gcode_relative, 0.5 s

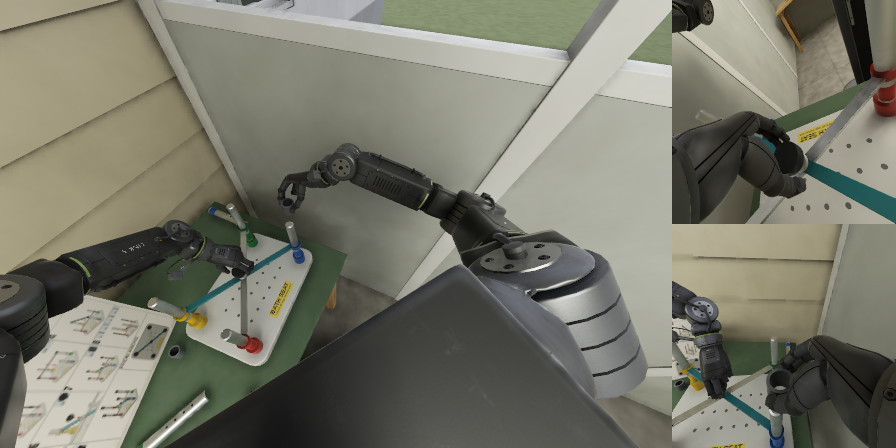R 518 -110 363, -18 60 -78, 96 29 0, 27, tips 13 17 104, 20 55 105, 6 57 105, -8 36 47, -18 35 43. L 495 92 192, 0 1 -100, 45 89 1, 50, tips 12 -8 104, 20 -69 106, 5 -71 105, -9 -34 50, -18 -34 45. Base. Camera 118 -36 833, 49 -28 -82, -49 -87 0

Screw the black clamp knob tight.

T1 G91 G1 X-0.2 Y0.4 Z0.1 A0.0 B0.0 C0.0 S11.6
T2 G91 G1 X-1.1 Y-1.8 Z1.3 A-0.2 B0.1 C49.0 S48.8
T2 M100 (index) 0.1 0.4 -1.0
T2 M100 (middle) 0.0 2.1 -0.2
T2 M100 (ring) 0.1 0.4 4.5
T2 M100 (little) -0.1 1.1 3.2
